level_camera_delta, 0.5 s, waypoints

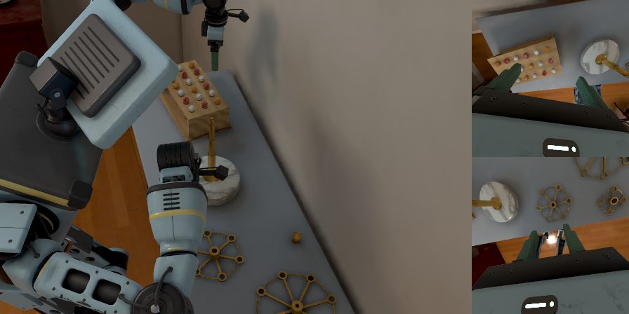R -55 942 691, 17 98 14, 31 9 -95, 50. L -23 907 1259, 0 100 -1, -3 -1 -100, 110. Base. Camera 1220, 3 74 67, 100 -5 0

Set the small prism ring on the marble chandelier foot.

R532580411512467481500 L517533533501500500500 B500500500
